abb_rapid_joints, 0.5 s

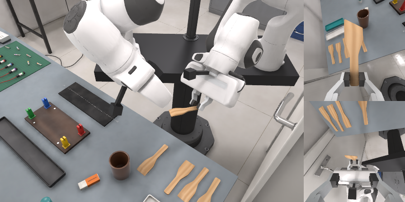R joints -2 9 10 114 39 62 42, 626 -184 248, -7 57 -82, -82 -50 -28, 58. L joints 41 21 -4 128 -11 -13 -11, 578 -61 170, 54 -44 -71, -79 -56 -25, 16. Camera 1083 -181 703, -69 -2 -72, -3 100 0
T_ROB_R: MoveAbsJ [-1.6,9.3,10.4,113.7,38.5,62.0,42.4], vmax, fine, tool0;
T_ROB_R: g_MoveTo 58.0;
T_ROB_L: MoveAbsJ [40.9,20.7,-4.0,127.7,-11.0,-13.2,-10.6], vmax, fine, tool0;
T_ROB_L: g_MoveTo 16.4;

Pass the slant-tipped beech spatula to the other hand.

T_ROB_R: MoveAbsJ [-0.4,11.4,11.7,112.5,39.2,62.3,41.6], vmax, fine, tool0;
T_ROB_L: MoveAbsJ [41.0,19.3,-4.5,129.2,-12.2,-15.2,-12.3], vmax, fine, tool0;
T_ROB_L: g_MoveTo 0.0;
